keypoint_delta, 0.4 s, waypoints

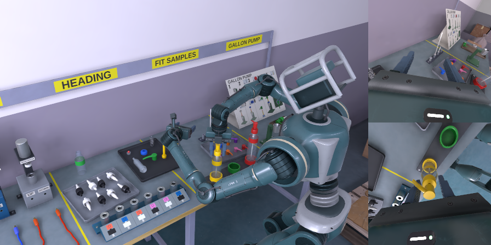R 156 888 1221, 0 100 0, 99 0 -13, 44. L 12 862 1406, 36 24 90, 93 0 -37, 76. Base. Camera 1052, 0 51 86, 100 0 0

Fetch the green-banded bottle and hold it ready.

R504438509496499497497502509 L500500500500500500500500500
